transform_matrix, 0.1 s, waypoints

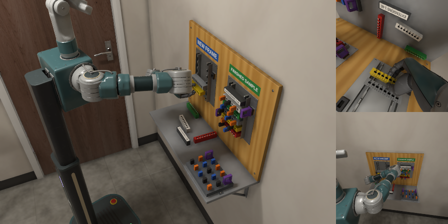R 579 -169 1117, 82 -54 18, 13 -12 -98, 16, tips 15 29 124, 24 61 125, 6 61 125, -10 42 57, -22 42 51. Base. Camera -281 -1131 1974, 46 64 -62, 80 -60 -3
matrix: -0.549 0.135 0.825 0.579 -0.835 -0.120 -0.537 -0.169 0.027 -0.984 0.178 1.117; gripper: 0.016; thumb: 0.015 0.029 0.124; index: 0.024 0.061 0.125; middle: 0.006 0.061 0.125; ring: -0.010 0.042 0.057; little: -0.022 0.042 0.051
base: 0.000 0.000 0.000

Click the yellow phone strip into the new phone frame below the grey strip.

matrix: -0.569 0.143 0.810 0.590 -0.822 -0.112 -0.558 -0.171 0.011 -0.983 0.181 1.116; gripper: 0.002; thumb: 0.016 0.040 0.121; index: 0.023 0.055 0.124; middle: 0.006 0.055 0.123; little: -0.021 0.041 0.051
